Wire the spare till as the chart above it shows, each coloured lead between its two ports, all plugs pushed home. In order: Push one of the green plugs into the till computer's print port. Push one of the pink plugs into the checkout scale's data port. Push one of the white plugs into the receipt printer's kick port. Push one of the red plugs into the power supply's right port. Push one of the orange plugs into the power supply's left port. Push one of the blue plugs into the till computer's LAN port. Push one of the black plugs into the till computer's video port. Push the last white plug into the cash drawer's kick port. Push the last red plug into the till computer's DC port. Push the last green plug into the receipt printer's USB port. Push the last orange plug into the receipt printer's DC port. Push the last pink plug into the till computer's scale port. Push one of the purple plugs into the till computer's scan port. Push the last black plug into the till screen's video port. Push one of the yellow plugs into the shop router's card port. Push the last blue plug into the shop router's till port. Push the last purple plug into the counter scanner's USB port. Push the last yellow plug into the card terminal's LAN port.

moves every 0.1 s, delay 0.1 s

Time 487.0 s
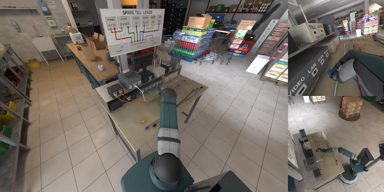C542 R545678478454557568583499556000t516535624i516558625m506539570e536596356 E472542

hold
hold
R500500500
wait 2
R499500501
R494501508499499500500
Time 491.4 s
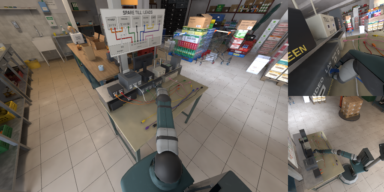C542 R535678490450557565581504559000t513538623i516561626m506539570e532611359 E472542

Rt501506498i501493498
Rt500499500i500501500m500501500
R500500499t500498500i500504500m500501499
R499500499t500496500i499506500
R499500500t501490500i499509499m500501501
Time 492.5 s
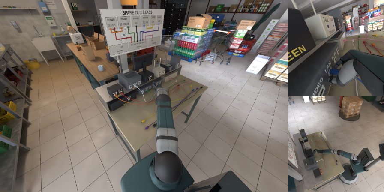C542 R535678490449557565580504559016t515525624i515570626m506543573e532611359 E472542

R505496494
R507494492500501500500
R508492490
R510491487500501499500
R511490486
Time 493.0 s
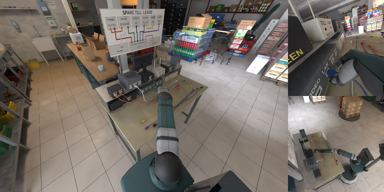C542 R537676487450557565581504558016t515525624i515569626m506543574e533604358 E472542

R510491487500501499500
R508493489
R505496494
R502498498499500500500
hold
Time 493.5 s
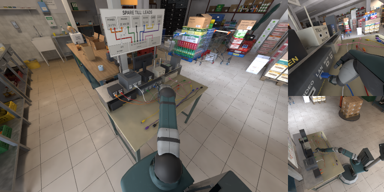C542 R542672481452558566582503557016t515525624i515569626m506543574e535595356 E472542

hold
hold
R508494490500501500500t500497500i500502500
R516489480500502500500
R522483470500503498500i500502500
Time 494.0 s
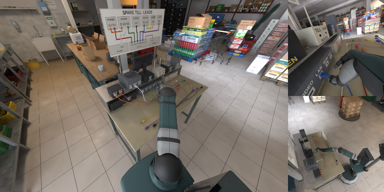C542 R543672479453558566583503556017t515525624i515570626m506543574e535593355 E472542

R521482465498501495500
R514485466496497491500
R505489471495494487500
R498493476494491485500
R494495480493490484500
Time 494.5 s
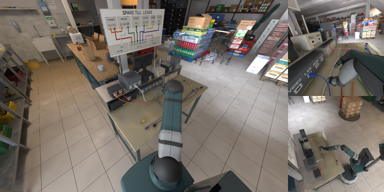C542 R552664463460566563582495558020t515522624i515572626m506543574e538575346 E472542

R492497483494489485500
R491498485494489485500
R490498485494489486500
R490498485494489486500
R489499486494489486500
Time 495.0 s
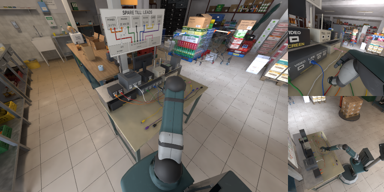C542 R549663453470582548565481573020t515522624i515572626m506543574e536567341 E472542

R488500487494488486500
R488500488495488487500
R488499488495488487500
R488499487495488487500
R488500487495488487500
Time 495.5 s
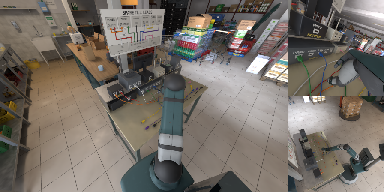C542 R544663445483592534542475587020t515522624i515572626m506543574e534562337 E472542

R488500487495487487500
R488501487495487487500
R488500487495487487500
R488500486496487488500
R488500486496487488500
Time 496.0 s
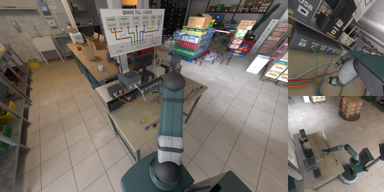C542 R538663438500597524514476596020t515522624i515572626m506543574e531558334 E472542

R488500487496487488500
R488501487496486488500
R488501486496486488500
R488501486496486488500
R488501486496486488500
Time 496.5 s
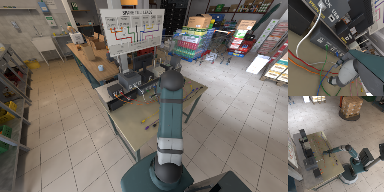C542 R533663430517597519485483597020t515522624i515572626m506543574e528554330 E472542

R488501487496486488500
R489501486496486489500
R489501486497486489500
R489501487497487490500
R493501491498491493500
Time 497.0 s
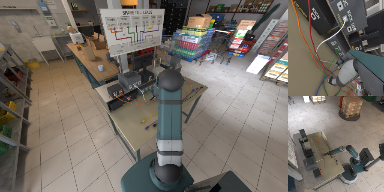C542 R527664423533592520458496591020t515522624i515572626m506543574e525551327 E472542

hold
hold
hold
B496500498
B486500493
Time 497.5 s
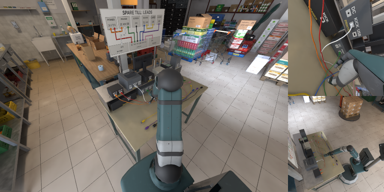C542 R526664421537590521451500587020t515522624i515572626m506543574e524551326 E472542

B471500485
R501498498 B457501477
R501498498 B447501472
B442502470
B442502470
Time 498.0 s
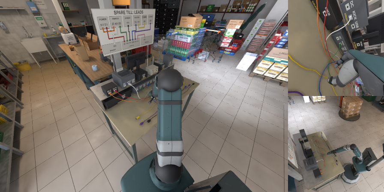C542 R526664421537591521451500587020t515522624i515572626m506543574e524551325 E472542

B446502472
B454501478
B466501483
R499501501 B481500491
B492500502
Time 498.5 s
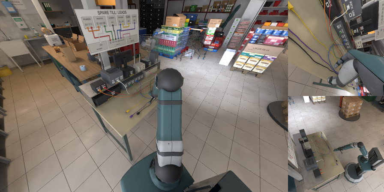C542 R526664421537591521451500587020t515522624i515572626m506543574e523551326 E472542

B494500517
B489500534
R500498498 B482499550
B477499562
R499500499 B476499566
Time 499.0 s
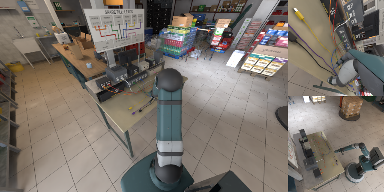C542 R526664421537591521451500587021t515522624i515572626m506543574e524551325 E472542

B476499566
B478499560
B482499548
R500500501 B489500532
B495500514
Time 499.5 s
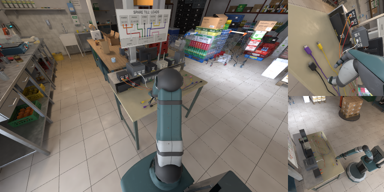C542 R525664421537591521451500587021t515522624i515572626m506543574e524551326 E472542

R501501502
hold
hold
hold
hold
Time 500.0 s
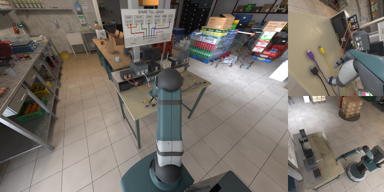C542 R526664421537591521451500587021t515522624i515572626m506543574e524551326 E472542

R499511500t501504499i500497499
R499522500t501508499i500493499m500500498
R498531500t501503500i500498500m501500500
R498533501t500505499i500495499m500500499
R500531501t500497501i500503501m500500501
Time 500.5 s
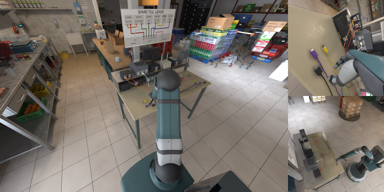C542 R525672421537591521451500587013t516527624i516567625m506543573e524555330 E472542

R500526501
R501520501m500500501
R501515501
R502511501
R502509501
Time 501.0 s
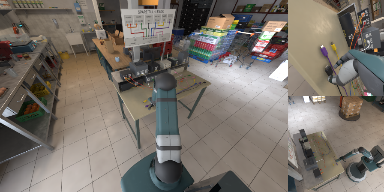C542 R526685421537591521451500587017t515525625i516570626m506543574e524562338 E472542

hold
hold
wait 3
Rt500507500i500494500
hold
Ri500493500
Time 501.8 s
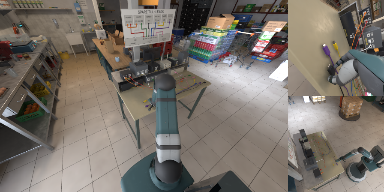C542 R526687422537591521451500587016t515525625i516569626m506543574e524564339 E472542

Rt500506500i500493500
Rt500501499i500497499
Rt500505498i500494498
Rt500510497i501490497m500500497
Rt501513496i502488496
